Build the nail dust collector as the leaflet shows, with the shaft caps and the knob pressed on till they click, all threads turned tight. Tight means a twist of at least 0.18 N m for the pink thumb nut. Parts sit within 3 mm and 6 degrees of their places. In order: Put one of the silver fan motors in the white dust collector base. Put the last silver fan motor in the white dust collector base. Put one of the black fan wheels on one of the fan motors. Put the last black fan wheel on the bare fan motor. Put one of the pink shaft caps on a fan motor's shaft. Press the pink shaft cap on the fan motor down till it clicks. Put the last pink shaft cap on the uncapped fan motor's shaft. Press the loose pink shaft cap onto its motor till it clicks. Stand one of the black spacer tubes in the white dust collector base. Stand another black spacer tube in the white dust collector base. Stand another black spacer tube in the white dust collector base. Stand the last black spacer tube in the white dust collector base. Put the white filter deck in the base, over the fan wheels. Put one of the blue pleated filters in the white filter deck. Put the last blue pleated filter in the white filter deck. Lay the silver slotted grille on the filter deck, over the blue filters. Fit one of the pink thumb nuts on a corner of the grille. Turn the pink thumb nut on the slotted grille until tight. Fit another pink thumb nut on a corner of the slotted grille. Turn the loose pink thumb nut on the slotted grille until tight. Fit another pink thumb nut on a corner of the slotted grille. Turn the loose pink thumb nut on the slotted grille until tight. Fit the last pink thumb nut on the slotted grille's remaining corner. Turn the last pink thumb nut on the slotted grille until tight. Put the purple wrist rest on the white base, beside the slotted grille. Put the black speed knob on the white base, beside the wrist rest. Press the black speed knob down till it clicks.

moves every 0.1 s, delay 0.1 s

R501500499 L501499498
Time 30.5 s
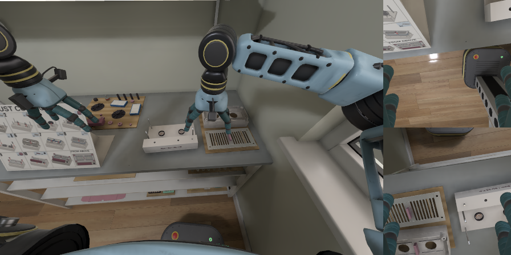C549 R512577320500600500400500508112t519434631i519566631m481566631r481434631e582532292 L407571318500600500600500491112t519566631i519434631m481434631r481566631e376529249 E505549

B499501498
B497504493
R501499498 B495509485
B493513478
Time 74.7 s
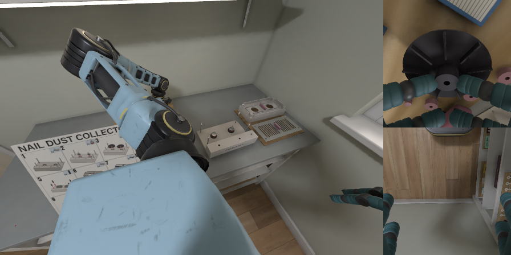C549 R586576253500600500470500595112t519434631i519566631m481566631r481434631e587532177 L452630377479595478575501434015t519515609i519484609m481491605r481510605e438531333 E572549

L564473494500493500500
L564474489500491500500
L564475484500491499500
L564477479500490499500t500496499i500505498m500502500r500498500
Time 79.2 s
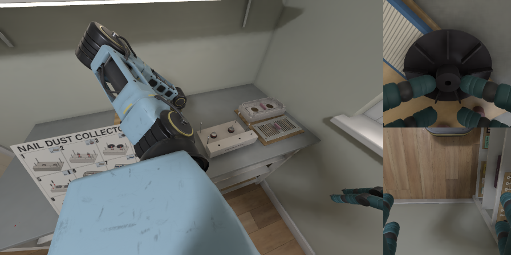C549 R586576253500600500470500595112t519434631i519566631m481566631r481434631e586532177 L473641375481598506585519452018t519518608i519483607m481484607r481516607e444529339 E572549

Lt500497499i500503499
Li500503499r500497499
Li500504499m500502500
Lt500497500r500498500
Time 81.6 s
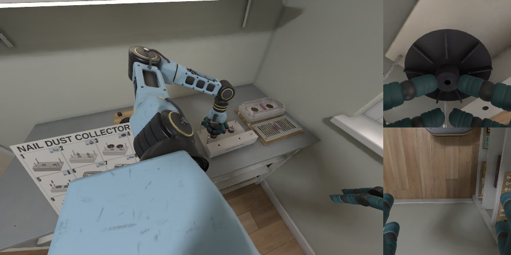C549 R586576253500600500470500595112t519434631i519566631m481566631r481434631e586532177 L526627354489598483587501450015t519516609i519484609m481490606r481510605e461545352 E572549

hold
L500503500
L501506500501500500500
L500509500
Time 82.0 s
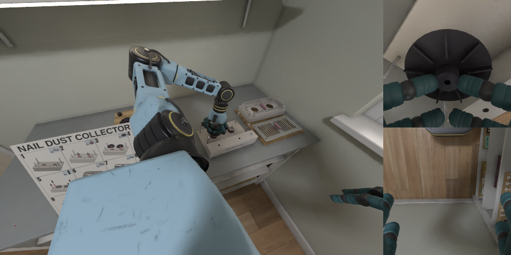C549 R586576253500600500470500595112t519434631i519566631m481566631r481434631e586532177 L526628354490598483587501450015t519516609i519484609m481490606r481510605e462545353 E572549

L500509500
L499508499i500507495
L499507499
L499505499
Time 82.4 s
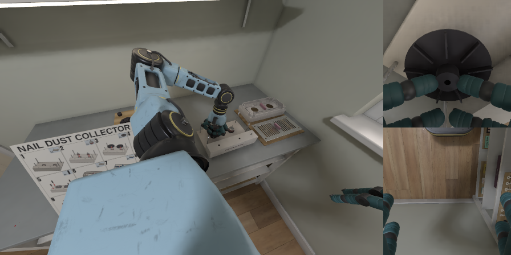C549 R586576253500600500470500595112t519434631i519566631m481566631r481434631e586532177 L527631354489598484587501450015t519516609i519484609m481490606r481510605e463546353 E572549

hold
hold
hold
hold
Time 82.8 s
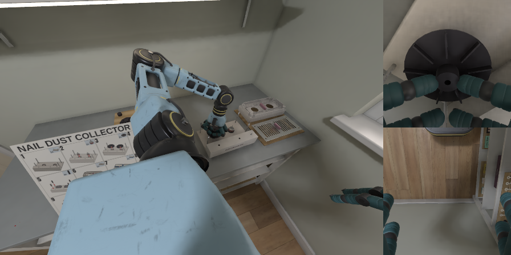C549 R586576253500600500470500595112t519434631i519566631m481566631r481434631e586532177 L526632354489598484587501450015t519516609i519484609m481490606r481510605e463546353 E572549

L500504498
L500508498501500499500
L500511499
L499510499
L499507499
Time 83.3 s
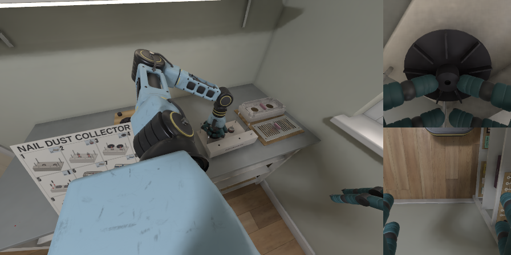C549 R586576253500600500470500595112t519434631i519566631m481566631r481434631e586532177 L527635354490598485587501450015t519516609i519484608m481490606r481510605e464547353 E572549

hold
hold
hold
hold
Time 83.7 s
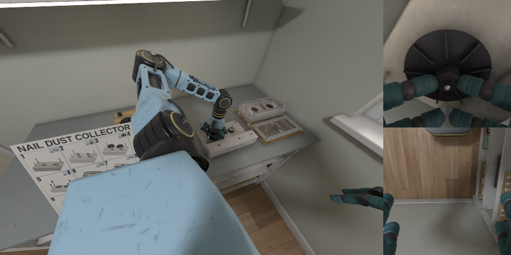C549 R586576253500600500470500595112t519434631i519566631m481566631r481434631e586532177 L527637354490598485587501450015t519516609i519484608m481490606r481510605e464548354 E572549

Lt500498499i500504498
Lt500500501i500500501
Lt500502500i500498500m500498500r500502500
Lt500504499i500496499m500495500r500505500
Lt500507499i500493499m500490501r500510501
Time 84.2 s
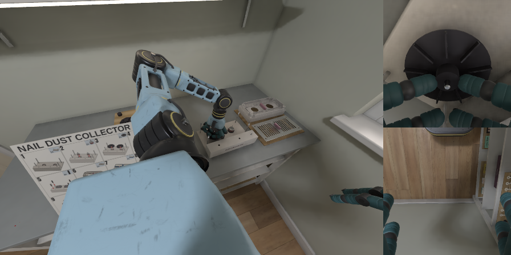C549 R586576253500600500470500595112t519434631i519566631m481566631r481434631e586532177 L527637354490598485587501450019t519518609i519483609m481489606r481511605e464548354 E572549

Lt500507500i500492500m500490503r500510503
Lt500503501i500493501r500508503
Li500494501m500495502r500505502
L499491499t500500501i500497500m500496501r500504501
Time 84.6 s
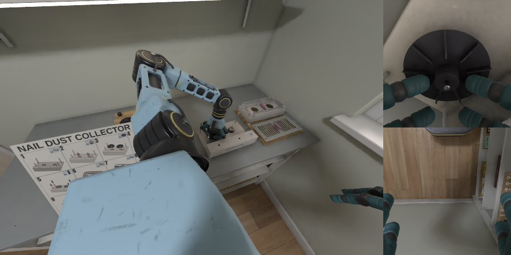C549 R586576253500600500470500595112t519434631i519566631m481566631r481434631e586532177 L527637354490598485587501450032t519524609i519476609m481480608r481520608e464548354 E572549

L499476499t500501500i500500501r500503501
L494462503i500501500
L485454509t500500499
L472455518500501500500
